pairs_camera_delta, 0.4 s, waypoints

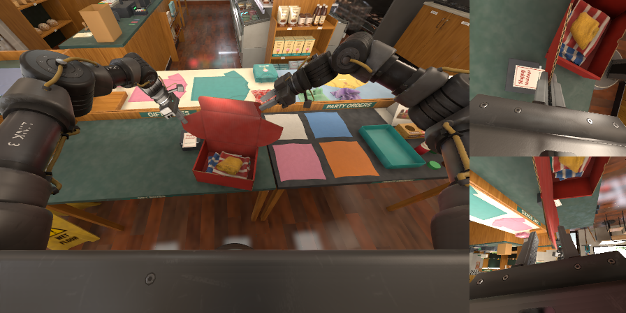R 111 -206 604, -68 22 70, -18 88 -45, 36. L -238 -172 748, 42 51 75, 6 81 -58, 3. Base. Head 0 54. Camera 1563, 0 -58 -81

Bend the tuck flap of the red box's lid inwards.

R: position x=-37 y=+12 z=+38 rotation rx=+0.1 ry=+0.0 rz=+0.1 | L: position x=+0 y=+0 z=+0 rotation rx=+0.1 ry=-0.2 rz=-0.2 grip=+2 | base forward=+0 left=+0 turn_left=+0.0 | head pan=-0.1 tilt=-0.1
